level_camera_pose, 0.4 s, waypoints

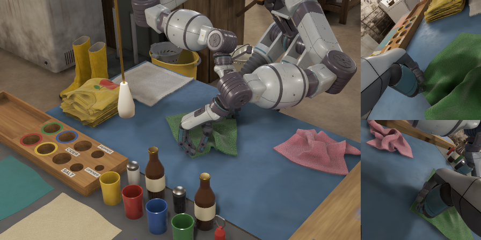R 155 983 1535, 0 100 0, 7 0 -100, 3, tips 21 46 153, 30 70 154, 6 70 154. L 24 983 1331, 1 100 1, 100 -1 -1, 4, tips 21 -46 153, 30 -70 154, 6 -70 154. Base. Camera 1805, -2 55 84, 100 3 0
R539746634500600500507500400003t500500500i500500500m500500500 L506746583501600501600499499004t500500500i500500500m500500500 B500500500

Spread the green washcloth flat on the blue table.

R538747634500600500508500400001t501505499i500497500m501498499 L506747583501600501600499499005t500501499i500500501m500499501
